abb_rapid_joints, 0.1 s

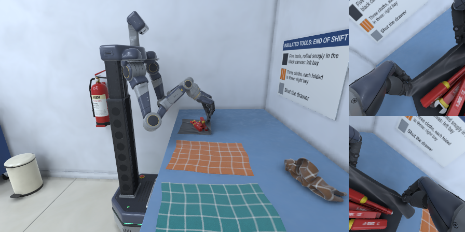R joints 39 32 -68 112 10 -81 36, 501 -99 941, 14 8 -99, 99 6 15, 0, tips 16 48 124, 23 57 127, 4 48 126, -12 47 122, -28 49 110. L joints 25 19 -47 110 2 -79 23, 503 98 925, 14 -8 -99, -99 7 -14, 0, tips 15 -39 125, 22 -51 126, 4 -50 126, -13 -47 121, -27 -49 109. Torso joints 602. Base. Camera 420 -1226 1282, -12 95 -30, 99 11 -4
T_ROB_R: MoveAbsJ [39.5,31.9,-67.9,112.0,9.6,-81.2,36.5], vmax, fine, tool0;
T_ROB_R: g_MoveTo 0.0;
T_ROB_R: Set_thumb [16.4,47.9,124.3];
T_ROB_R: Set_index [22.7,56.6,127.4];
T_ROB_R: Set_middle [3.5,48.2,125.8];
T_ROB_R: Set_ring [-12.2,46.9,121.7];
T_ROB_R: Set_little [-28.0,48.7,109.6];
T_ROB_L: MoveAbsJ [25.4,19.3,-46.8,110.2,2.2,-79.1,22.8], vmax, fine, tool0;
T_ROB_L: g_MoveTo 0.0;
T_ROB_L: Set_thumb [15.4,-38.5,125.3];
T_ROB_L: Set_index [22.2,-51.3,126.0];
T_ROB_L: Set_middle [3.8,-49.8,125.8];
T_ROB_L: Set_ring [-12.7,-47.1,121.5];
T_ROB_L: Set_little [-27.1,-49.2,108.8];
Set_torso [602.1];
Set_base [0.0,0.0,0.0];

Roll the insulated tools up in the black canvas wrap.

T_ROB_R: MoveAbsJ [42.7,28.5,-71.0,115.3,6.4,-81.4,35.5], vmax, fine, tool0;
T_ROB_R: Set_thumb [19.2,78.5,108.8];
T_ROB_R: Set_index [19.2,32.2,117.2];
T_ROB_R: Set_middle [5.0,38.3,120.1];
T_ROB_R: Set_ring [-12.2,47.2,121.7];
T_ROB_R: Set_little [-27.9,48.7,109.6];
T_ROB_L: MoveAbsJ [26.8,15.0,-47.6,113.3,-0.4,-78.2,21.1], vmax, fine, tool0;
T_ROB_L: Set_thumb [16.3,-56.9,118.7];
T_ROB_L: Set_index [20.3,-40.2,122.0];
T_ROB_L: Set_middle [4.3,-44.9,123.4];
T_ROB_L: Set_ring [-12.7,-47.9,121.4];
T_ROB_L: Set_little [-27.1,-49.0,108.7];
Set_torso [603.0];
Set_base [0.1,0.0,0.0];
